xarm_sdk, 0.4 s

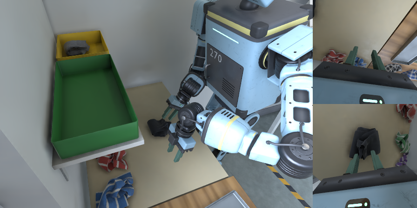R 343 -23 849, 56 -3 -83, 83 -4 56, 36. L 434 236 909, 25 2 -97, -9 100 0, 41. Base. Camera 669 622 1553, -29 -71 -65, -93 36 1
right.set_servo_cartesian([343.2, -22.7, 849.3, 146.1, 0.0, 87.0])
right.set_gripper_position(278)
left.set_servo_cartesian([434.4, 236.4, 909.3, -179.9, 14.6, -174.9])
left.set_gripper_position(318)
base.move(0.0, 0.0, 0.0)

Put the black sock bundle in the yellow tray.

right.set_servo_cartesian([344.4, -22.6, 863.7, 147.3, 3.1, 92.4])
right.set_gripper_position(362)
left.set_servo_cartesian([434.3, 236.5, 909.4, -179.9, 14.6, -174.9])
base.move(0.0, 0.1, 0.0)
